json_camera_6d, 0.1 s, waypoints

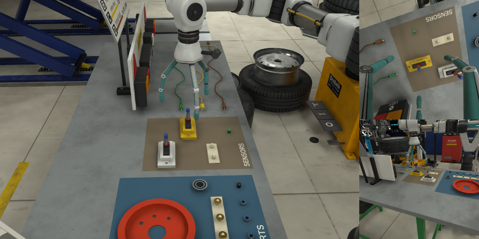R 28 -56 1041, 1 83 56, -71 40 -58, 158, tips 0 -85 200, 74 43 200, -74 43 200. Base. Camera 652, -1 -83 -56
{"arm": {"position": [0.028, -0.056, 1.041], "rotation": [0.703, 0.394, -0.592, -0.711, 0.405, -0.575], "gripper": 0.158, "thumb": [0.000, -0.085, 0.200], "index": [0.074, 0.043, 0.200], "middle": [-0.074, 0.043, 0.200]}, "base": [0.000, 0.000, 0.000]}

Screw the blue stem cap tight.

{"arm": {"position": [0.027, -0.052, 1.044], "rotation": [1.000, -0.021, 0.016, 0.025, 0.561, -0.828], "gripper": 0.124, "thumb": [0.000, -0.066, 0.200], "index": [0.058, 0.034, 0.199], "middle": [-0.058, 0.034, 0.199]}, "base": [0.000, 0.000, 0.000]}
